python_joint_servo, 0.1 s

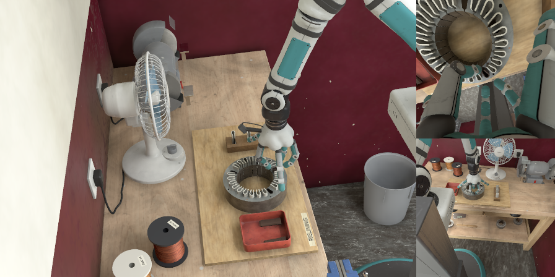R joints 23 39 121 0 20 144, 453 -167 98, -1 0 -100, -98 -21 0, 36, tips 0 -26 147, 113 -37 129, 15 21 147, -16 21 146, -113 -37 129. Torso joints 879. Camera 707 1025 1288, -4 -75 -66, -99 13 -9
arm.servo_j([0.404, 0.679, 2.112, 0.006, 0.355, 2.516])
arm.gripper.move(0.036)
arm.move_thumb(0.000, -0.026, 0.147)
arm.move_index(0.113, -0.037, 0.129)
arm.move_middle(0.015, 0.021, 0.147)
arm.move_ring(-0.016, 0.021, 0.146)
arm.move_little(-0.113, -0.037, 0.129)
torso.move(0.879)

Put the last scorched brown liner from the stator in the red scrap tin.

arm.servo_j([0.404, 0.707, 2.103, 0.006, 0.336, 2.515])
arm.gripper.move(0.033)
arm.move_thumb(0.000, -0.024, 0.147)
arm.move_index(0.113, -0.036, 0.130)
arm.move_middle(0.014, 0.019, 0.146)
arm.move_ring(-0.015, 0.021, 0.146)
